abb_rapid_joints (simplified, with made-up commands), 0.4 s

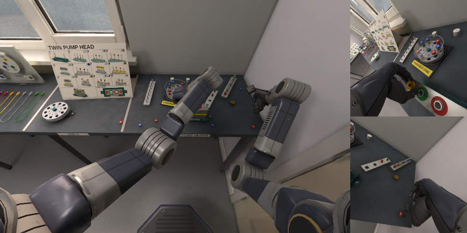R joints 12 35 13 92 -1 -91 -12, 550 -363 128, -1 1 -100, 97 -24 -1, 5, tips 17 32 107, 18 62 108, 6 43 74, -9 40 66, -21 39 59. L joints -37 64 -1 33 -37 -98 87, 604 -39 102, -1 0 -100, -56 -83 0, 21, tips 16 -27 124, 24 -63 125, 7 -63 126, -10 -40 66, -22 -39 59. Torso joints 581. Base. Head 0 52. Camera 110 -2 635, 61 0 -79, 0 -100 0
T_ROB_R: MoveAbsJ [11.8,35.2,13.5,92.2,-0.9,-90.8,-11.7], v10, fine, tool0;
T_ROB_R: g_MoveTo 5.4;
T_ROB_R: Set_thumb [17.3,32.1,106.6];
T_ROB_R: Set_index [18.3,61.8,107.8];
T_ROB_R: Set_middle [6.2,43.2,74.1];
T_ROB_R: Set_ring [-9.4,40.1,65.5];
T_ROB_R: Set_little [-21.2,38.9,59.5];
T_ROB_L: MoveAbsJ [-36.6,64.4,-0.7,32.9,-36.6,-97.7,87.5], v10, fine, tool0;
T_ROB_L: g_MoveTo 21.2;
T_ROB_L: Set_thumb [15.7,-26.7,124.4];
T_ROB_L: Set_index [23.8,-62.8,125.2];
T_ROB_L: Set_middle [6.6,-63.0,125.8];
T_ROB_L: Set_ring [-9.7,-39.9,66.2];
T_ROB_L: Set_little [-21.5,-38.6,59.4];
Set_torso [581.2];
Set_base [0.0,0.0,0.0];
Set_head [0.1,51.9];

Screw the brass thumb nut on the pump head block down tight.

T_ROB_R: MoveAbsJ [11.8,35.2,13.4,92.1,-0.9,-90.8,-11.6], v10, fine, tool0;
T_ROB_R: g_MoveTo 4.7;
T_ROB_R: Set_thumb [17.4,32.6,105.7];
T_ROB_R: Set_index [18.2,61.8,107.9];
T_ROB_R: Set_middle [6.1,43.2,74.3];
T_ROB_R: Set_little [-21.0,38.9,59.6];
T_ROB_L: MoveAbsJ [-30.8,48.3,-3.5,62.2,-23.8,-84.7,44.4], v300, fine, tool0;
T_ROB_L: g_MoveTo 4.0;
T_ROB_L: Set_thumb [15.7,-38.7,121.4];
T_ROB_L: Set_index [22.9,-58.6,123.8];
T_ROB_L: Set_middle [5.6,-59.0,123.8];
T_ROB_L: Set_ring [-9.7,-40.5,61.4];
T_ROB_L: Set_little [-20.6,-39.9,56.2];
